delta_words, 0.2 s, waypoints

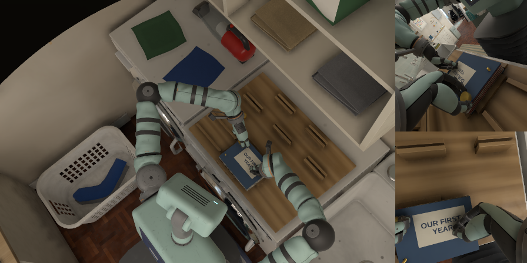R 1 1574 455, -73 62 28, 58 79 -22, 0, tips 13 33 104, 18 42 105, 4 37 103. L -40 1572 573, 0 100 0, -48 0 88, 19, tips 14 -24 104, 20 -56 105, 4 -55 105. Base. Camera 2485, -12 92 36, 99 13 0

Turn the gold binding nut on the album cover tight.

R left 1 down 2 tipaway 0t501503499i499497499m500503502 L right 1 near 1 cw 15 open 6t500503499i500497500m500496500 B500500500
